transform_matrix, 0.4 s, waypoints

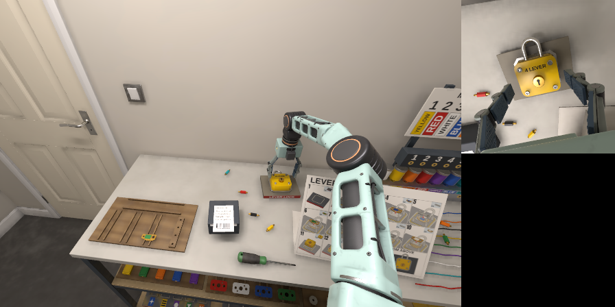R 705 -1 96, 0 1 -100, 15 -99 -1, 101. Base. Camera 5 146 773, 77 10 -63, 13 -99 0
matrix: 0.988 0.153 -0.004 0.705 0.153 -0.988 0.009 -0.001 -0.002 -0.010 -1.000 0.096; gripper: 0.101
base: 0.000 0.000 0.000

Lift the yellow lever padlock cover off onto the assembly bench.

matrix: 0.991 0.137 -0.004 0.706 0.137 -0.990 0.010 -0.002 -0.003 -0.010 -1.000 0.061; gripper: 0.100
